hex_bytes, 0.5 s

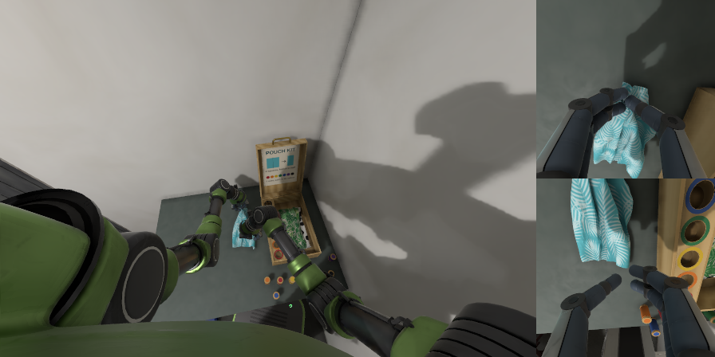R -79 891 283, 1 100 -1, 99 -1 16, 10, tips 0 -14 145, 12 13 147, -12 13 146. L -159 969 477, 0 100 0, 99 0 17, 0, tips 0 8 144, 12 -5 144, -12 -6 145. Base. Camera 1016, 0 82 58, 100 0 0

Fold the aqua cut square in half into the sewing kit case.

8C8653A3C7E98067FFE7C800800800800800800800800800800800800800800800FFF800800800800800800800800800800800800
